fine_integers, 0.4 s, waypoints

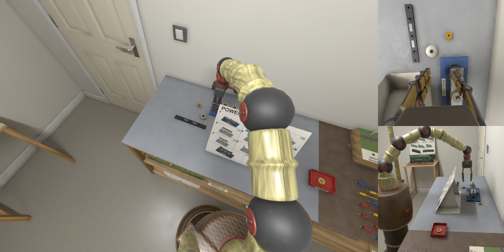R 563 510 123, 0 0 -100, 94 33 0, 59. Base. Camera 27 244 885, 36 33 -87, 68 -73 0
56322,51025,12308,18157,25563,-9,5896,0,0,0

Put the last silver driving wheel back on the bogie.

51408,55450,7514,18185,25611,-4,5897,-2,-1,2
